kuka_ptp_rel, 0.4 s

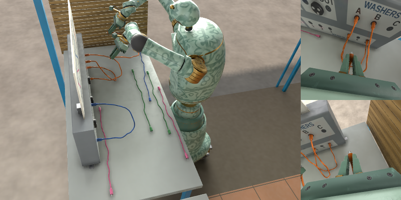R joints 141 62 -124 121 -124 70 -142, 539 -284 244, 63 6 -77, 9 -100 0, 12. L joints 125 -8 -110 89 -131 100 -97, 517 -67 199, 61 18 -77, 28 -96 -1, 12. Torso joints 297. Base. Camera 386 1255 1157, -6 -70 -71, -100 5 3

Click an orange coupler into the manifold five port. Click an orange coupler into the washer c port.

R: PTP_REL {A1 -3.01, A2 -1.46, A3 1.20, A4 -5.90, A5 5.01, A6 -5.55, A7 -7.23}
R: GRIP(0.4)
L: PTP_REL {A1 -7.48, A2 -1.75, A3 -3.54, A4 -8.40, A5 -2.96, A6 -8.53, A7 -2.66}
L: GRIP(0.0)
